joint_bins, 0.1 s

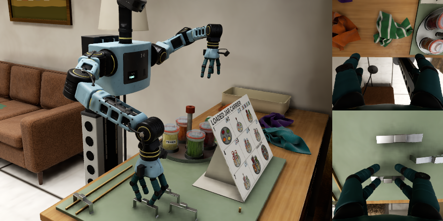R joints 85 62 -103 66 95 -73 5, 516 -476 63, 0 0 -100, 100 -3 0, 30, tips 19 -24 131, 19 23 131, -19 24 131, -19 -24 131. L joints 165 75 -144 121 113 -99 130, 363 324 310, 0 0 -100, 0 -100 0, 112, tips 19 66 131, 19 -66 131, -19 -66 131, -19 66 131. Torso joints 705. Base. Camera 973 -1160 611, -48 82 -31, 86 52 3

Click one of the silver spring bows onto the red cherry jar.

128 128 128 128 128 128 128 76 128 128 128 128 128 128 128 128 128 128 128 128 128 128 128 128 128 128 128 255 128 128 128 128 128 128 128 128 128 128 128 128 128 128 128 128
